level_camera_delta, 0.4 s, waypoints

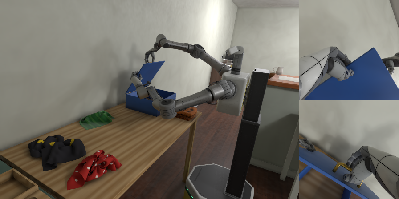R 20 240 1801, 8 100 -5, -86 10 50, 26, tips 15 30 134, 25 72 136, 6 73 135, -11 74 131. L -65 320 1663, 22 -19 96, 86 50 -10, 4, tips 18 -45 133, 24 -65 135, 6 -66 135, -12 -67 131. Base. Camera 1426, 2 31 95, 100 -7 0

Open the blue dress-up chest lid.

R500491500501500502509t498490501i501500500m500500500r500500500 L501498501499500501496t500486495i499505498m501502499r500500500 B500500500
